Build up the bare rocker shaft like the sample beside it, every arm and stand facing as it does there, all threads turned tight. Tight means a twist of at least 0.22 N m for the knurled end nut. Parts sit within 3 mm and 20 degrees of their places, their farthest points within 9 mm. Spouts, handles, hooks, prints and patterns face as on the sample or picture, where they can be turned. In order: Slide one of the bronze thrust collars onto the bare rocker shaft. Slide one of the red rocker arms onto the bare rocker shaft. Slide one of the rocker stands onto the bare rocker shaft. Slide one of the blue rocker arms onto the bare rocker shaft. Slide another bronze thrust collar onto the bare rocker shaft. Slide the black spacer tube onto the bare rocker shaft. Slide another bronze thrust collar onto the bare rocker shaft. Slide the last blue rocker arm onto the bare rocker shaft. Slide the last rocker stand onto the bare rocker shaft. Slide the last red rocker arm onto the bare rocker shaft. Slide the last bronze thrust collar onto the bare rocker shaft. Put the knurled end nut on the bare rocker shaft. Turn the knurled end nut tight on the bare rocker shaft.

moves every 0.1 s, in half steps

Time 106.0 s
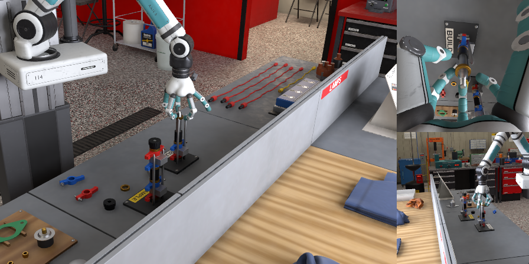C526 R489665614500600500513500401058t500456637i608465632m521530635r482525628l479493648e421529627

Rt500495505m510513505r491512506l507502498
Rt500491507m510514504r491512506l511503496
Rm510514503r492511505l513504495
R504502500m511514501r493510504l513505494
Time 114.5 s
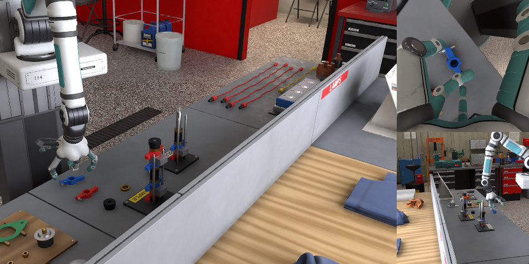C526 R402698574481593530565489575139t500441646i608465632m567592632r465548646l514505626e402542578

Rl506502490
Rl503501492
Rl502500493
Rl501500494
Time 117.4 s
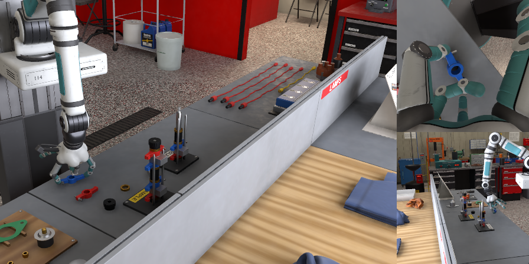C526 R401703575481593530565489575125t500451647i608465632m567592632r471540649l520506593e403546575

R508450501493514502500
R514432503486526503500
R529418509478536502500
R546414515474542501500
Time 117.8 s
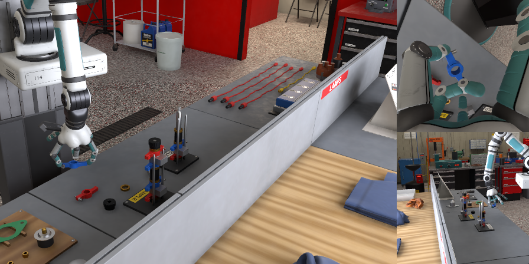C526 R406688576485597521580499560125t500451647i608465632m567592632r471540649l520506593e399533586

R561420521474544501500
R567428525475548497500
R570438529479550494500
R569444532481550493500
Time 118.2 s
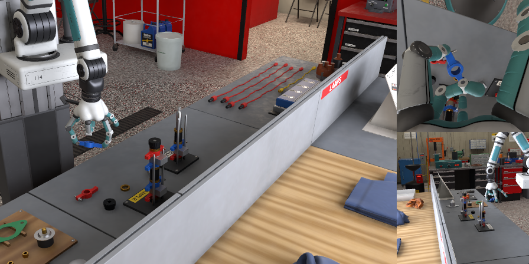C526 R420672582493600507596505527125t500451647i608465632m567592632r471540649l520506593e395519606

R568450534485552490500
R567456538486552486500
R567460538490552486500
R567462538493552485500
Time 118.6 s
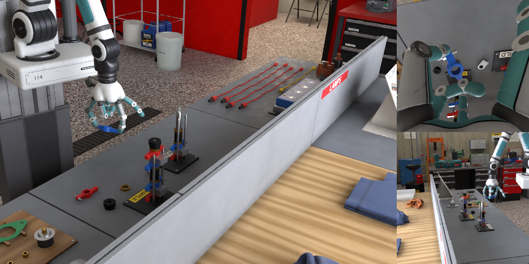C526 R435662590503600497599496487125t500451647i608465632m567592632r471540649l520506593e390513619

R567464538497552484500
R564466541500552483500
R565470542503552482500
R566472540505552481500
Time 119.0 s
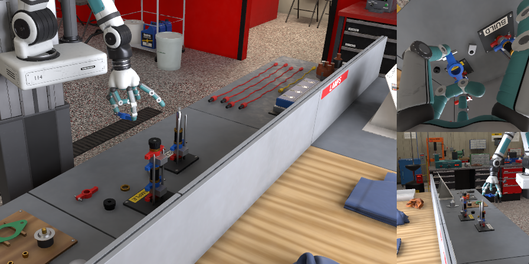C526 R449655599515599493585484450125t500451647i608465632m567592632r471540649l520506593e386511627

R569472539507552481500
R573474538509552482500
R578478538513552482500
R580482537515550482500
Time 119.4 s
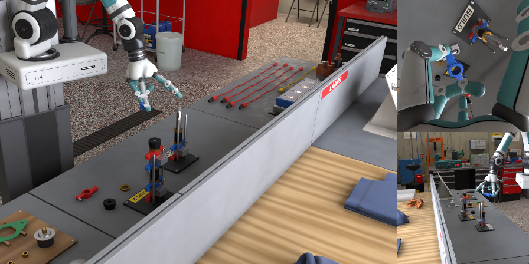C526 R465649607525596493556479420125t500451647i608465632m567592632r471540649l520506593e387511630

R587486531515550484500
R593492526516550485500
R589498519516544487500
R581504511515538489500
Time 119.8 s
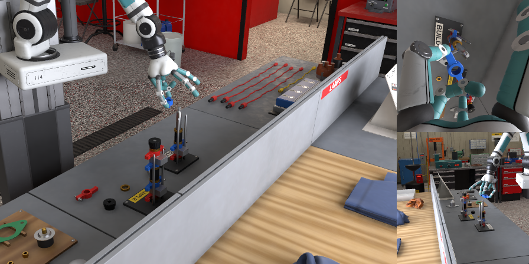C526 R484647612533594493523485404125t500451647i608465632m567592632r471540649l520506593e396514630

R562506506512526492500
R540506502506516496500
R519504501
R508502501501502498500
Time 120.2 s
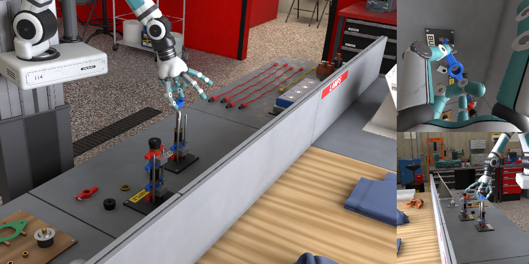C526 R491648613535594493512489401125t500451647i608465632m567592632r471540649l520506593e402516630

hold
hold
R503512497
R501520496
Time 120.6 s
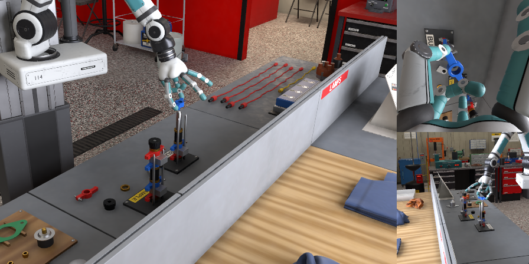C526 R491649613535593494512489401125t500451647i608465632m567592632r471540649l520506593e402516630

R503524497
R503526499
R502526501500502500500
R502526501499502497500
